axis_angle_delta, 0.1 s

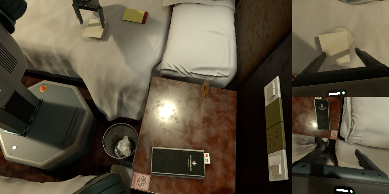R 654 -307 300, 0 0 -100, 0 -100 0, 128. L 214 553 5, 0 0 -100, -100 1 0, 125. Camera 706 -283 904, -8 43 -90, 98 21 1

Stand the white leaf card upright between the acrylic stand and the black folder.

right position: 0.0 0.0 0.0
left position: 0.7 0.0 -0.2; rotation: -0.17 0.92 0.34 0.3; gripper: 12.5
